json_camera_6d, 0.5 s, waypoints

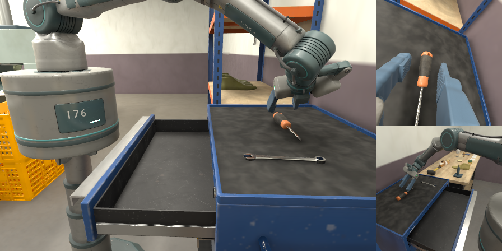R 320 -67 699, 29 31 91, 96 -14 -26, 55. Camera 1194, -1 -95 -31
{"arm": {"position": [0.320, -0.067, 0.699], "rotation": [-0.045, -0.941, 0.336, 0.956, -0.138, -0.258], "gripper": 0.055}}

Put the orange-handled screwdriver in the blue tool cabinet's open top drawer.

{"arm": {"position": [0.328, -0.041, 0.734], "rotation": [-0.023, -0.942, 0.336, 0.950, -0.125, -0.285], "gripper": 0.055}}
